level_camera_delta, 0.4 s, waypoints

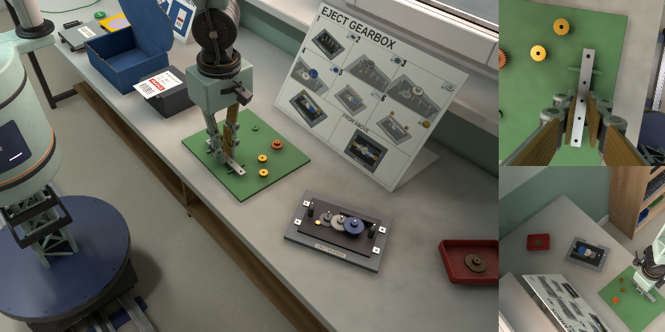R -63 719 740, 0 100 0, -79 0 -61, 15. Camera 757, 0 72 69, 100 0 0

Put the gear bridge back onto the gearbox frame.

R507403489497497466495
